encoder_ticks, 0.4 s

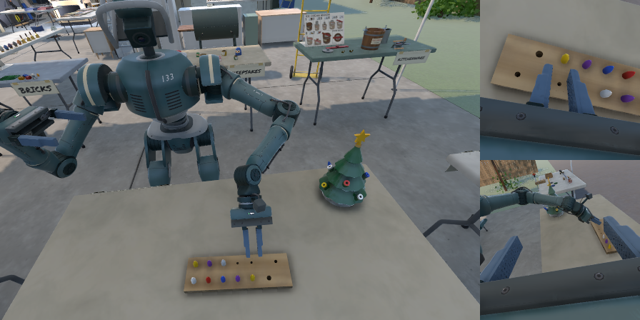R joints 39 29 8 116 -70 88 -25, 401 -155 370, 12 98 -14, 99 -12 3, 110. L joints 67 53 -79 92 -139 49 52, 634 284 70, 73 -3 -69, -5 -100 0, 21. Torso joints 313. Base. Camera 922 237 659, -75 6 -66, 11 99 -4
2497,2380,2135,3369,1248,3050,1766,110,2815,2646,1147,3098,465,2603,2639,21,313,0,0,2048

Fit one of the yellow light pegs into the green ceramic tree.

2498,2379,2135,3368,1249,3050,1767,110,2822,2606,1148,3057,472,2619,2655,21,312,0,0,2048
